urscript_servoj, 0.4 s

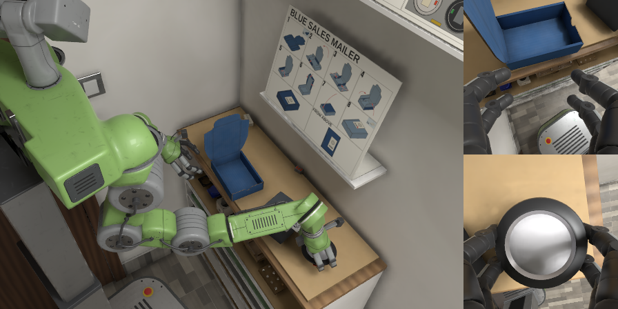R joints 35 -22 77 47 36 -105 111, 470 -454 934, 24 -10 -96, -39 -92 0, 87, tips 19 -55 146, 18 49 146, -18 39 145, -18 -40 146. L joints -21 -60 62 106 33 -82 99, 399 36 990, 53 -37 -76, -57 -82 0, 71, tips 19 44 147, 18 -44 147, -18 -44 147, -18 44 147. Torso joints 786. Base. Camera -164 -756 2050, 47 50 -73, 73 -69 0
servoj([0.6119, -0.3870, 1.3463, 0.8201, 0.6368, -1.8375, 1.9397]) # right
rq_move(79) # right
set_thumb([0.019, -0.055, 0.146]) # right
set_index([0.018, 0.049, 0.146]) # right
set_middle([-0.018, 0.039, 0.145]) # right
set_ring([-0.018, -0.040, 0.146]) # right
servoj([-0.3579, -1.0484, 1.0793, 1.8546, 0.5756, -1.4226, 1.7236]) # left
rq_move(111) # left
set_thumb([0.019, 0.044, 0.147]) # left
set_index([0.018, -0.044, 0.147]) # left
set_middle([-0.018, -0.044, 0.147]) # left
set_ring([-0.018, 0.044, 0.147]) # left
set_torso([0.786])
set_base([0.000, 0.000, 0.0000])

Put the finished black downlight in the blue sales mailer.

servoj([0.6142, -0.4044, 1.4259, 0.8187, 0.6829, -1.9287, 1.9866]) # right
rq_move(109) # right
set_thumb([0.018, -0.019, 0.143]) # right
set_index([0.018, -0.002, 0.133]) # right
set_middle([-0.018, -0.003, 0.133]) # right
set_ring([-0.018, 0.004, 0.132]) # right
rq_move(110) # left
